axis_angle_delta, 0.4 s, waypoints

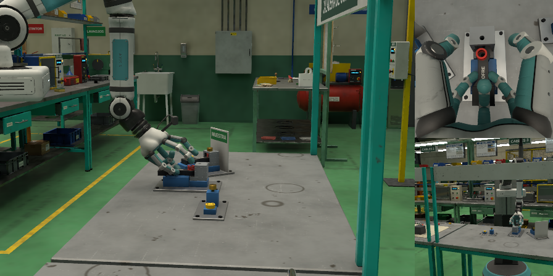R 542 75 60, 64 -17 -75, -75 -32 -58, 60, tips 0 -78 147, 74 -24 147, 10 12 146, 13 -17 93, -17 -6 148. Base. Camera 271 -1559 432, 22 96 -16, 98 -22 0

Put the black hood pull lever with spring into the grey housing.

position: 2.1 -0.8 -0.1; rotation: 0.14 -0.97 0.17 0.1; gripper: 4.6; thumb: 0.0 0.0 0.0; index: 0.0 0.0 0.0; middle: -0.8 -0.7 -0.6; ring: 0.0 0.0 0.0; little: 1.0 0.6 -0.6
base: 0.0 0.0 0.0
